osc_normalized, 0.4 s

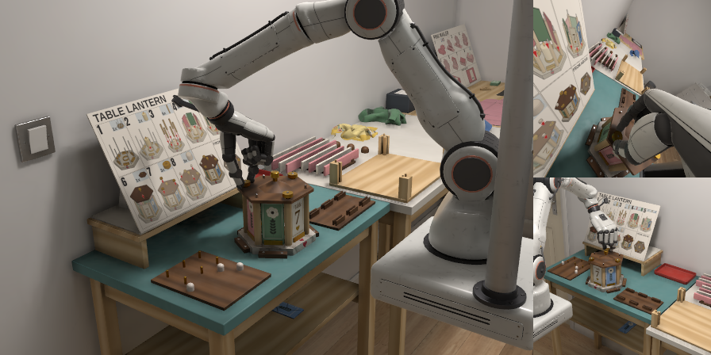R 608 47 169, -1 0 -100, -17 -98 0, 7, tips 17 47 177, 25 86 178, 10 63 98, -14 59 88, -31 58 79. Base. Camera -338 1160 720, 58 -73 -35, -79 -61 -3

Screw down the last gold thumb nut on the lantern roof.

[0.000, 0.000, 0.000, 0.000, 0.000, 0.000, 0.82, -0.012, -0.099, 0.019, -0.017, 0.099, 0.023, 0.000, 0.000, 0.000, 0.000, 0.000, 0.000, 0.000, 0.000, 0.000, 0.000, 0.000, 0.000]
